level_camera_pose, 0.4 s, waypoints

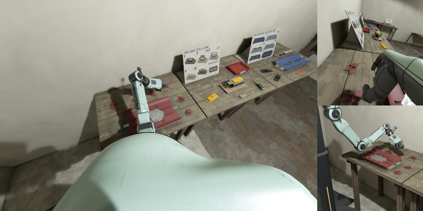R -19 672 619, 2 93 36, 100 -3 3, 33, tips 21 18 138, 22 87 131, 8 52 90, -14 49 80. Camera 781, 0 84 54, 100 0 0
R495668405502593536600497503033t500500500i500500500m500500500r500500500

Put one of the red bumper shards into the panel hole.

R486685409506594533600493502014t501515490i501490500
